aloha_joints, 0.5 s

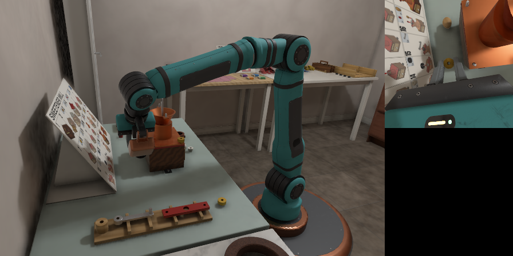R joints 2 8 96 -26 80 -78, 719 -116 110, -6 -42 -90, -99 14 0, 24. Base. Camera 957 650 506, -47 -79 -39, -87 50 4
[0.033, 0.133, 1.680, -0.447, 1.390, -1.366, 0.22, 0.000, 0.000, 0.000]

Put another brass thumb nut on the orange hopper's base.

[-0.002, 0.034, 1.740, -0.445, 1.419, -1.397, 0.13, 0.000, 0.000, 0.001]
